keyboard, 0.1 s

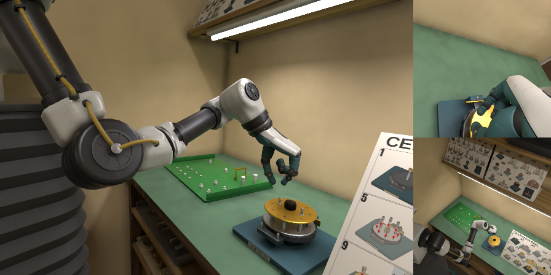R 183 202 534, 0 100 1, 100 0 -7, 3, tips 16 34 122, 16 60 123, 6 43 73, -10 40 65, -21 39 58. Base. Camera 323, 1 19 98, 100 -4 0

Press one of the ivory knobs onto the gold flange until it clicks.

> a4 f4 w24 q1 x3 thumb 0 -2 0 index 0 1 0
